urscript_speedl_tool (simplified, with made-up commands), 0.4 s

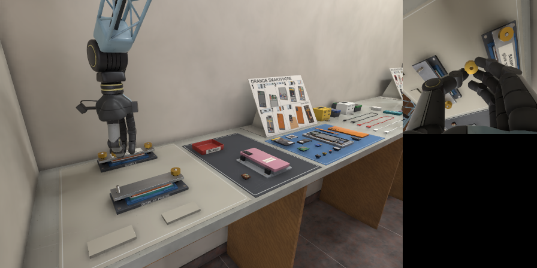R -254 267 617, 0 100 0, -12 0 99, 9, tips 0 -15 174, 30 18 177, 0 17 177, -30 7 174. Base. Camera 358, 0 33 94, 100 1 0

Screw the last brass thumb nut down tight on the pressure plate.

speedl(in_tool([-0.001, -0.053, -0.005, 0.00, 0.02, -1.87]), a=5)
rq_move(255)
set_thumb([0.000, 0.000, 0.000])
set_index([0.000, 0.000, 0.000])
set_middle([0.000, 0.000, 0.000])
set_ring([0.000, 0.000, 0.000])
set_base([0.000, 0.000, 0.000])
